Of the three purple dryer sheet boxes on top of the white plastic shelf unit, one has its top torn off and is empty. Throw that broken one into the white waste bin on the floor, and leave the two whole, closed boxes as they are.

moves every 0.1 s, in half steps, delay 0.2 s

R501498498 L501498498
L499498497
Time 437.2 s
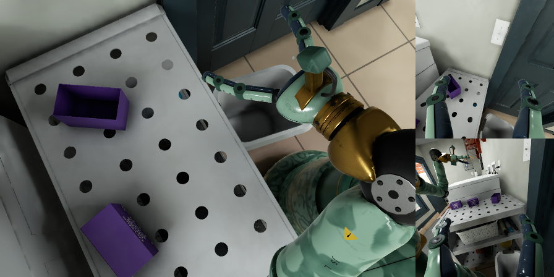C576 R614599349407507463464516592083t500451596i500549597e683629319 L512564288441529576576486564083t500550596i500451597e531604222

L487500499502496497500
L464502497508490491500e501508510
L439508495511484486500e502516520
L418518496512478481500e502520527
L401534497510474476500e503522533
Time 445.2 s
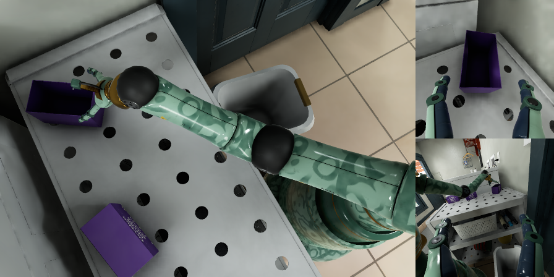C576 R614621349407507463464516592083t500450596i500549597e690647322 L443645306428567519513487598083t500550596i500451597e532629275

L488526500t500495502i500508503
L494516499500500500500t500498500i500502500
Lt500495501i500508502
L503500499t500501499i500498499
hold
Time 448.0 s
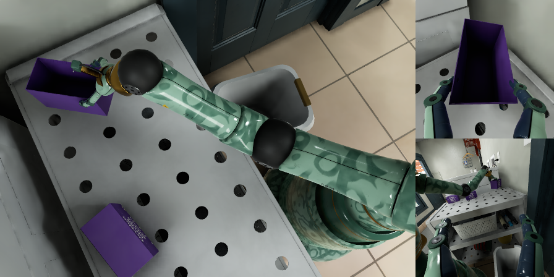C576 R614621349407507463464516592083t500450596i500549597e690647321 L453633310431570520525497597065t500537597i500462597e536631279

L597498525479530496500
L597500525482530496500
L596502527482530496500
L596504527482530496500
L595506526483532494500
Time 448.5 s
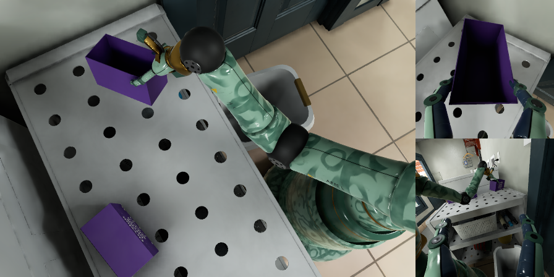C576 R614621349407507463464516592083t500450596i500549597e690647321 L478632317439576523549513586065t500537597i500462597e544640279

L595510526485532493500
L595512526487532494500e529520502
L595518526487534494500
L595524526488534493500e546520510
L593528525490534494500e570522520
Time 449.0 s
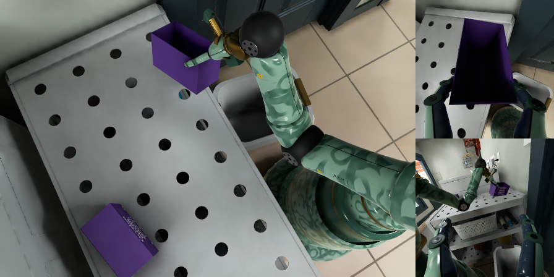C576 R614621349407507463464516592083t500450596i500549597e690647321 L504635325451583528573522564065t500537597i500462597e553646281

L591534524492534495500e580522519
L589544523494532494500
L585552522494532494500
L579560521494532494500
L573568519497528493500
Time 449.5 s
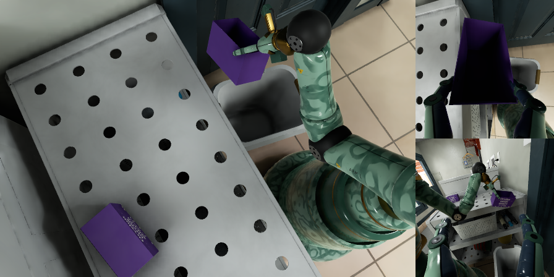C576 R614621349407507463464516592083t500450596i500549597e690647321 L530644333466588534591522535065t500537597i500462597e570652283

L568576516499526494500
L561582515499524497500
L551586513499520497500
L545590511500518496500
L539594510500516496500
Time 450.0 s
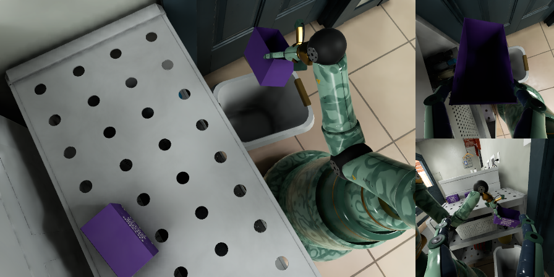C576 R614621349407507463464516592083t500450596i500549597e690647322 L551664339479590538598519509065t500537597i500462597e583659274

L532598506499514497500
L527600505501512498500
L523600505501508498500
L518602502501506498500
L513602501501506498500
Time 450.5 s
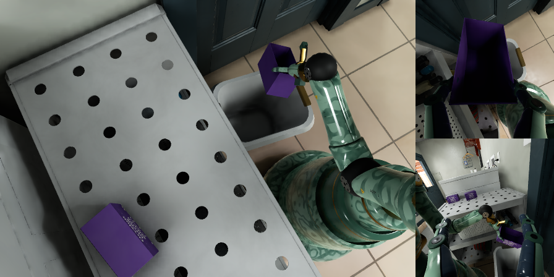C576 R614621349407507463464516592083t500450596i500549597e690647322 L561691342488591540599516494065t500537597i500462597e589661266

L511602502501506498500
L508600503
L504592500500502500500
L504578498
L502558497
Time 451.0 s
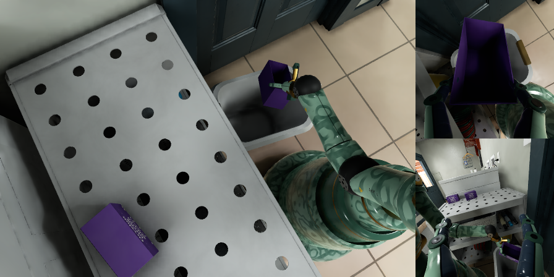C576 R614621349407507463464516592083t500450596i500549597e690647322 L565720343491591541598515489065t500537597i500462597e587661269

L499540497498500499500
L499520497
hold
hold
hold
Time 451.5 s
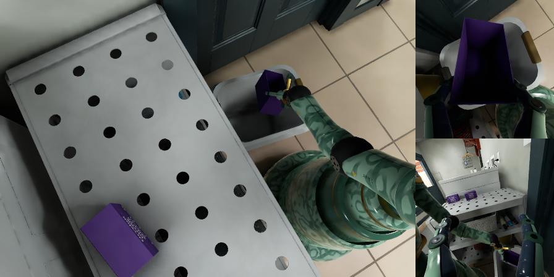C576 R614621349407507463464516592083t500450596i500549597e690647322 L565735343491591540598514489065t500537597i500462597e582657278

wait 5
R499502497 L499502497
R499512497e501510503 L499512497e496512502
R499524497e504522505 L499522497e501528498
R499534497e504532505 L499534497e504538500
R499544497e502538501 L501544498e502538508
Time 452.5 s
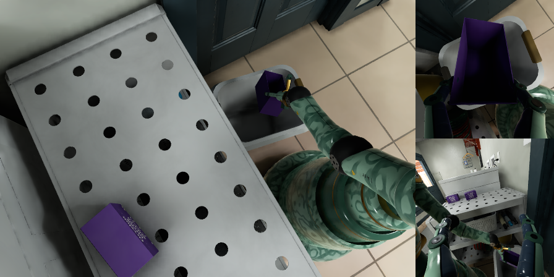C576 R614623349407507463464516592083t500450596i500549597e690648321 L565736343491591540598514489065t500537597i500462597e582658278

R499550497e501542498 L501550498e498536515
R499544497e502540501 L499546497e499538509
R499538497500500500500e500538504 L499538497e502542501
R499534497e501538506 L499534497e504544498
R499536497e501538506 L500536500e504542500
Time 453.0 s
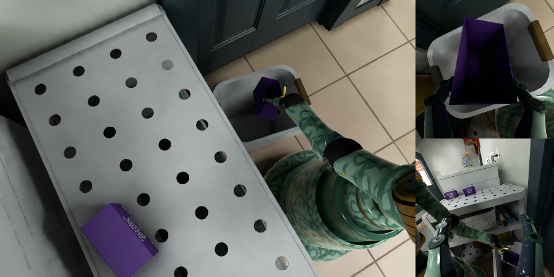C576 R614635349407507463464516592083t500450596i500549597e691658321 L565749343491591540598514489065t500537597i500462597e582669279

R499538497e501540506 L501538498e503544502
R499538497e500540504 L498538499e504544500
R499538497e500540504 L499538497t500486500i500526498e504544500
R499538497e501538506 L501536498e506544499
R499538497e501538506 L499536497e504544500
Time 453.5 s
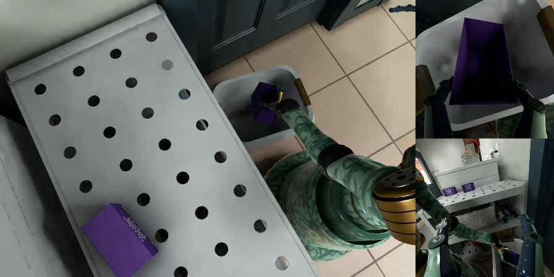C576 R614646349407507463464516592083t500450596i500549597e692669322 L565760343491591540598514489065t500537597i500462597e584681278

R499538497e501540503 L498538499e503542502
R499536497e500540504 L500536500e503542502
R499534497e501538506 L500532500e507542500
R499528497e502534508 L500528500e511544497
R500516496e504526509 L497516501e512536496
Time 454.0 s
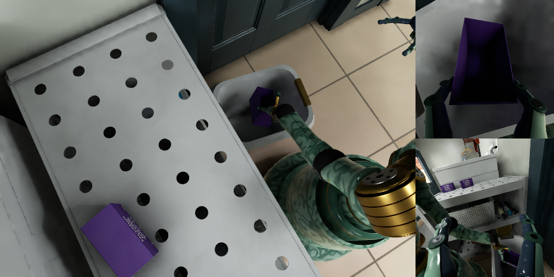C576 R614657349407507463465516592083t500450596i500549597e693680322 L565771343491591540598514489065t500538597i500462597e585694278

L498504499
hold
hold
hold
hold
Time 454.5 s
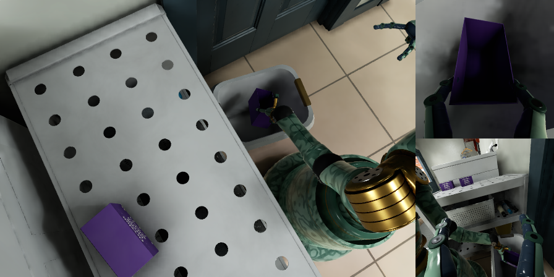C576 R614661349407507463464516592083t500450596i500549597e694685324 L565775343491591540598514489065t500538597i500462597e588701277

hold
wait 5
L501512498
L501524498
L498526499
L498522499t500489500i500520500
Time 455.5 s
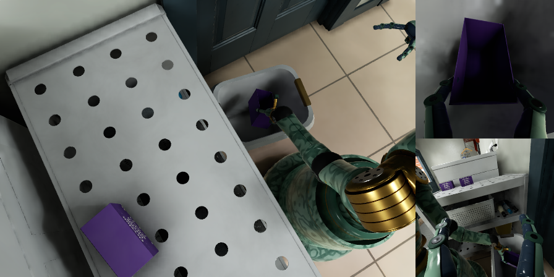C576 R614661349407507463464516592083t500450596i500549597e693685324 L565777343491591540598514489065t500538597i500462597e587700278

Lt500496501i500507501
Lt500501500i500499500
L499496497t500503500i500497500
L501490498t500504500i500495500
L501474498t500511500i500490500
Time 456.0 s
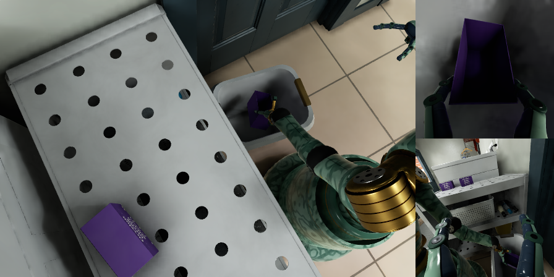C576 R614661349407507463464516592083t500450596i500549597e693685323 L565781343491591540598514489069t500539597i500460597e583699282

L499456497t500509500i500493500
L497434493e517516450
L501414491e509516440
L504402486e504514441
L503398480e495510447
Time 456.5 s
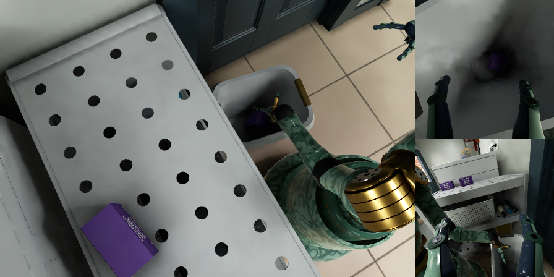C576 R614661349407507463464516592083t500450596i500549597e693685324 L565766342491591540598514489083t500550597i500451597e589702270

L504406479t500499500e490506456
L505420477e498504468
L504440482e505502480
L502460485
L501480491
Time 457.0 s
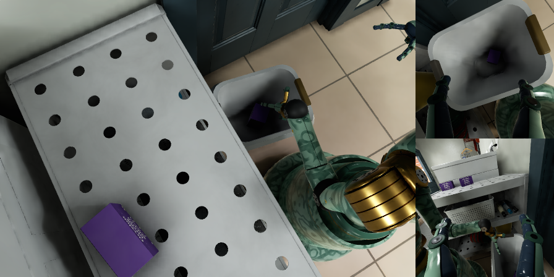C576 R614662349407507463464516592083t500450596i500549597e693685324 L567745337492591540598514489083t500549597i500451597e588704260

L499492497
hold
hold
hold
hold
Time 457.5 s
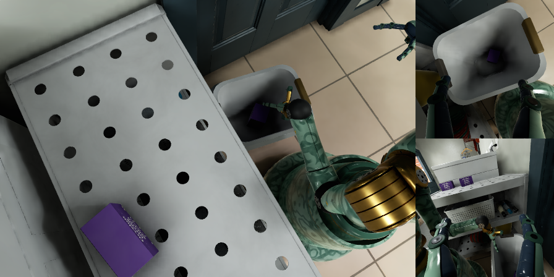C576 R614661349407507463464516592083t500450596i500549597e693685324 L567741336491591540598514489083t500549597i500451597e589704258

hold
L500500500
hold
hold
hold
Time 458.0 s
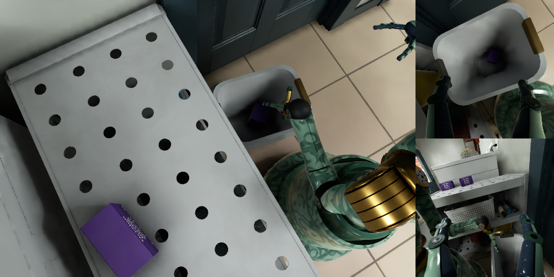C576 R614661349407507463464516592083t500450596i500549597e693685324 L567741336491591540598514489083t500549597i500451597e589704259

done
